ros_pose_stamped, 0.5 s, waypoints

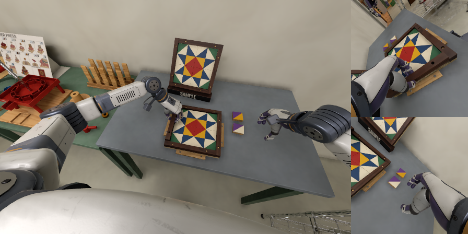R 481 -271 962, -1 0 -100, 100 9 -1, 60, tips 15 9 124, 24 85 125, 6 85 126, -10 40 66, -21 39 60. L 531 118 851, 2 4 -100, 3 100 4, 17, tips 16 -30 124, 23 -62 125, 6 -62 125, -10 -43 56, -22 -42 51. Base. Head 12 53. Camera 122 15 1432, 58 13 -80, 21 -98 0
right_pose: {position: {x: 0.4809, y: -0.2708, z: 0.9619}, orientation: {x: -0.674, y: -0.738, z: 0.001, w: 0.003}}
right_gripper: {position: 0.0604}
right_thumb: {thumb_x: 0.0151, thumb_y: 0.0094, thumb_z: 0.1242}
right_index: {index_x: 0.0239, index_y: 0.0847, index_z: 0.1254}
right_middle: {middle_x: 0.0063, middle_y: 0.0847, middle_z: 0.1257}
right_ring: {ring_x: -0.0100, ring_y: 0.0402, ring_z: 0.0660}
right_little: {little_x: -0.0212, little_y: 0.0389, little_z: 0.0596}
left_pose: {position: {x: 0.5308, y: 0.1177, z: 0.8513}, orientation: {x: 0.017, y: 1.000, z: 0.018, w: 0.010}}
left_gripper: {position: 0.0174}
left_thumb: {thumb_x: 0.0156, thumb_y: -0.0296, thumb_z: 0.1245}
left_index: {index_x: 0.0233, index_y: -0.0623, index_z: 0.1252}
left_middle: {middle_x: 0.0061, middle_y: -0.0617, middle_z: 0.1253}
left_ring: {ring_x: -0.0100, ring_y: -0.0431, ring_z: 0.0555}
left_little: {little_x: -0.0218, little_y: -0.0418, little_z: 0.0505}
base: {forward: 0.0000, left: 0.0000, turn_left: 0.000}
head: {pan: 0.216, tilt: 0.930}

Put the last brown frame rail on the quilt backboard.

right_pose: {position: {x: 0.4808, y: -0.2705, z: 0.9621}, orientation: {x: -0.674, y: -0.738, z: 0.001, w: 0.003}}
right_gripper: {position: 0.0600}
right_thumb: {thumb_x: 0.0150, thumb_y: 0.0096, thumb_z: 0.1242}
right_index: {index_x: 0.0239, index_y: 0.0852, index_z: 0.1253}
right_middle: {middle_x: 0.0062, middle_y: 0.0854, middle_z: 0.1257}
right_ring: {ring_x: -0.0100, ring_y: 0.0403, ring_z: 0.0660}
right_little: {little_x: -0.0210, little_y: 0.0388, little_z: 0.0596}
left_pose: {position: {x: 0.5308, y: 0.1184, z: 0.8410}, orientation: {x: 0.017, y: 1.000, z: 0.004, w: 0.009}}
left_gripper: {position: 0.0029}
left_thumb: {thumb_x: 0.0162, thumb_y: -0.0430, thumb_z: 0.1204}
left_index: {index_x: 0.0225, index_y: -0.0564, index_z: 0.1235}
left_middle: {middle_x: 0.0063, middle_y: -0.0558, middle_z: 0.1230}
left_ring: {ring_x: -0.0103, ring_y: -0.0426, ring_z: 0.0557}
left_little: {little_x: -0.0211, little_y: -0.0410, little_z: 0.0511}
base: {forward: 0.0000, left: -0.0001, turn_left: 0.000}
